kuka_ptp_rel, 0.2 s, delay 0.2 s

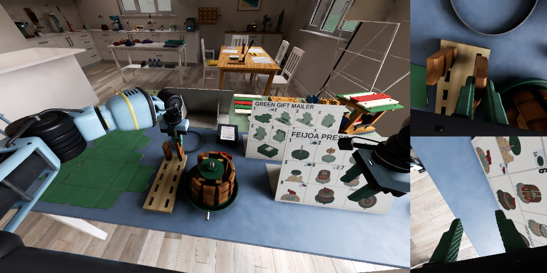R joints 123 74 -96 118 -87 91 -34, 419 -375 220, 0 -1 -100, 98 -22 0, 48. L joints 109 27 -91 70 -92 85 41, 609 186 144, 0 -1 -100, -3 -100 1, 13. Torso joints 430. Base. Camera 184 10 586, 73 9 -67, 12 -99 0

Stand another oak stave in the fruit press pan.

R: PTP_REL {A1 -0.20, A2 -0.09, A3 -0.14, A4 -0.13, A5 -0.10, A6 -0.17, A7 -0.05}
L: PTP_REL {A1 1.09, A2 1.15, A3 -0.96, A4 6.03, A5 0.82, A6 -0.10, A7 -17.71}
L: GRIP(0.2)
SET_torso({t1 1.0})
